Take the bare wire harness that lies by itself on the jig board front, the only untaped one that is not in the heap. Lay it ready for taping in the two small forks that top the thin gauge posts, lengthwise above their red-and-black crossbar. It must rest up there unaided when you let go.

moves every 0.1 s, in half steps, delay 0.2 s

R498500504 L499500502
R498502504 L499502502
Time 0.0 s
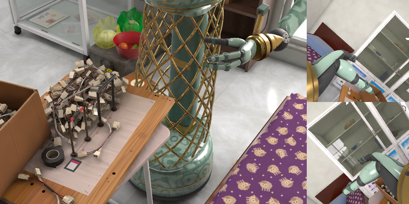C540 R448573473532504405405496468081t513490603i518589604m503590605e429559565 L537617438400497503503507600081t513510603i518411604m503411605e610606502

R501510503e499510497 L500508504e501510498
R501520503e501520498 L500518504e500520500
R498528504e500530500 L499526502e499530497
R498536504e498536499 L499534502e499536497
R499544502e498540495 L499544502e499542497
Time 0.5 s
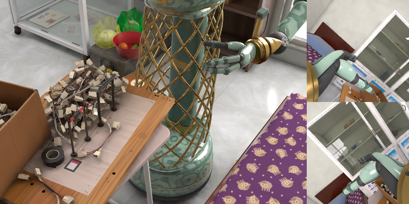C540 R448577473532504405405496468081t513490603i518589604m503590605e429563565 L537621438400497503503506600081t513510603i518411604m503411605e610610502

R501548503e498542495 L501550503e497544496
R501544503e499542497 L501544503e499542497
R498542504e500542500 L499540502e499542497
R498540504e500540500 L499540502e499542497
R501540503e499540497 L501538503e498540499
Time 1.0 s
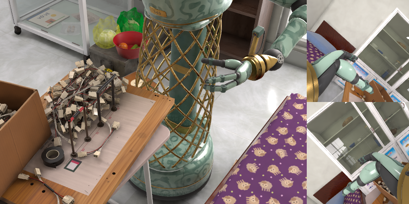C540 R448590473532504405405496468081t513490603i518589604m503590605e428575564 L537634438400497503503506600081t513510603i518411604m503411605e609622502

R501538503e501538498 L501536503e500538500
R499538502e500540500 L498538504e501540498
R498540504e500542500 L498542504e499542497
R500540504e500540500 L499540502e499540497
R501540503e499540497 L499538502e499540497
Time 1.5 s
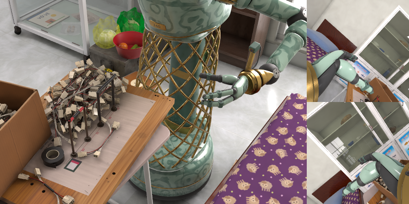C540 R448601473532504405405496468081t513490603i518589604m503590605e428586564 L537646438400497503503506600081t513510603i518411604m503411605e609633502

R499538502e501540498 L501538503e501540498
R499540502e500540500 L501540503e501540498
R500542504e500542500 L499540502e499542497
R500540504e500542500 L499540502e498542499
R499538502e501540498 L501538503e500540500
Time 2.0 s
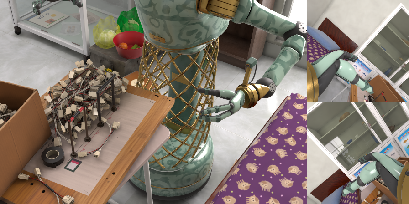C540 R448613473532504405405496468081t513490603i518589604m503590605e428598564 L537657438400497503503506600081t513510603i518411604m503411605e609645502

R499542502e499540497 L501540503e501540498
R499540502e500540500 L499538502e499540497
R499540502e500540500 L499538502e499542497
R501540503e500542500 L499540502e501542498
R500540504e500542500 L499540502e501542498
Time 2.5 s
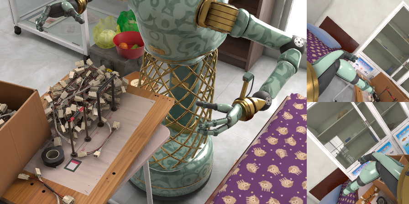C540 R448624473532504405405496468081t513490603i518589604m503590605e428609564 L537668438400497503503506600081t513510603i518411604m503411605e609656502

R498536504e502540501 L499536502e500540500
R499530502e503536504 L501528503e502536501
R499520502e502526501 L501520503e503524499
R501510503e500512500 L499510502e501512498
hold
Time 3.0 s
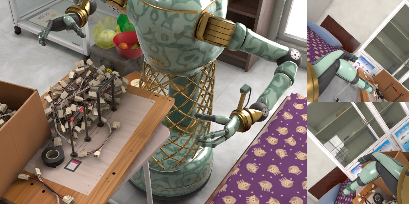C540 R448633473532504405405497468081t513490603i518589604m503590605e429619565 L537677438400497503503506600081t513510603i518411604m503411605e610666502

hold
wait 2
Lm500501500
Li498500500m500513500
Li497500500m500540488
Li496500500m501546471
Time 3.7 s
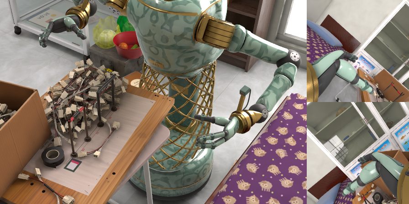C540 R448633473532504405405496468081t513490603i518589604m503590605e429619565 L537677438400497503503506600081t513510603i517411604m503414605e610666502

Li497500500m502535461
Lm502515470
hold
Lm500501495
Lm500500498
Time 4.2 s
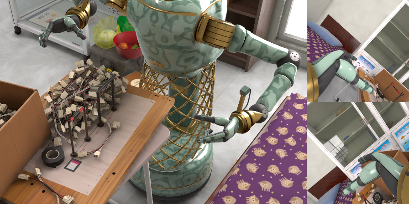C540 R448633473532504405405496468081t513490603i518589604m503590605e429619565 L537677438400497503503506600061t513511603i513411604m505463565e610666502

hold
Le504484488
Le505472480
Le504472479
L501500503e504470482
Le502470479
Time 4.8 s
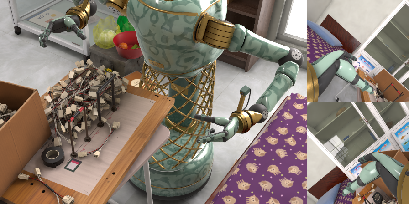C540 R448633473532504405405496468081t513490603i518589604m503590605e429619565 L537677438400497503503506600061t513511603i513411604m505463563e611662499

Le500472478
L496500503498500499500t500496501i500504501e497472474
L488502505489506495500t500491500i499510499
L479504507479512489500t500488495i500513492
L471506508473514487500t500487489i500514487
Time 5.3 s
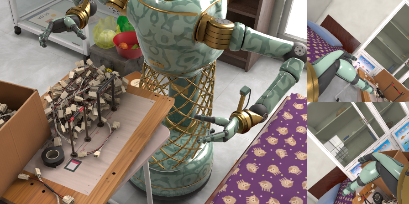C540 R448633473532504405405496468081t513490603i518589604m503590605e429619565 L536678438400498504504508600057t513508604i513414605m505463563e610654493

L469506509471514486500t500488488i500510489
L470506512470514483500t500489491i500510494
L470506512470516483500t501489495i501510498
L468504511471516486500t501491498i502511499
L468506511471516486500t501489499i501505500
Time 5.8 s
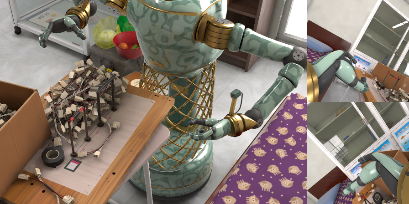C540 R448633473532504405405496468081t513490603i518589604m503590605e429619565 L528680440402514516519532593027t513488592i513435592m505463563e607654485

L470506512472516484500i501505500
L470504512472514484500t500502500i500502499
L468504511470514485500t500498498i501509496m500500498
L468506511470516485500t500501500i500501500m500501500
L470506512471516486500t500498500
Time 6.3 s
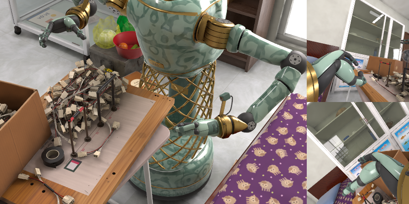C540 R448633473532504405405496468081t513490603i518589604m503590605e429619565 L520682443409533523538552576013t514479590i515444591m505463563e603653478

L470506512471514486500t500499500i500501501m500500501
L468506511472514484500t501492497i501508497m500500498
L467504513472516484500t500499500i500501500m500499500
L469504513470516485500i499496501
L469506513470516485500i499495502m500500501
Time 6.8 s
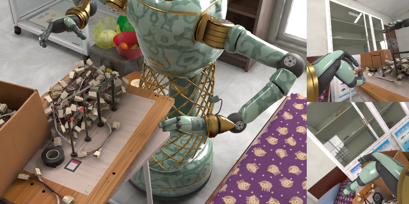C540 R448633473532504405405496468081t513490603i518589604m503590605e429619565 L511685446419553524557563553004t515474589i515451589m505464561e598650471

L469506513471514486500t500501501
L469506513471514486500
L469506513472516484500
L469506513472516484500
L469506513470514485500
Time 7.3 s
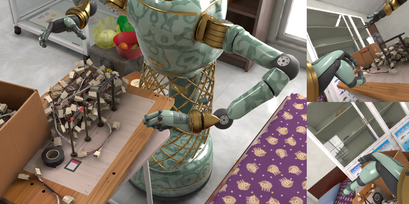C540 R448633473532504405405496468081t513490603i518589604m503590605e429619565 L502687449430570518572565524008t514476590i515446591m505464562e591646465

L469506513470514485500
L469506513471516486500
L467506513471516486500
R499500502 L467506513471514486500
L469506513471516486500
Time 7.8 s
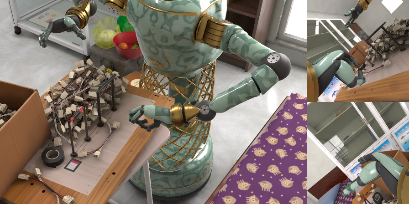C540 R448633473532504405405496468081t513490603i518589604m503590605e429619565 L494690452443582506582557495008t514476590i515446591m505464562e582641459

L470506516471516486500
L470508514471514486500
L474508512476512486500
L479506510481510488500
L487502507489506495500
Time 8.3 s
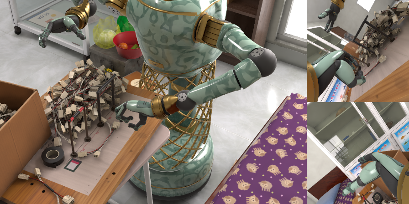C540 R448633473532504405405497468081t513490603i518589604m503590605e429619565 L485692455455589489586540469008t514476590i515446591m505464562e570635456

L496500503496502500500
hold
L502500501500500500500
hold
hold
